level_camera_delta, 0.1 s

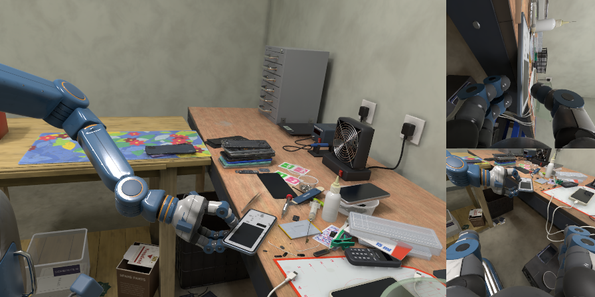R -87 350 277, 41 42 81, 90 -3 -44, 115, tips 0 -72 116, 15 70 117, -15 70 117. L 33 409 584, 96 24 -12, 24 -97 -5, 27, tips 0 26 116, 15 -24 117, -15 -24 117. Camera 417, 2 35 94, 100 -7 0

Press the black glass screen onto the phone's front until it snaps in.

R500500500 L488493502512493506533t500519500i500480500m500481500
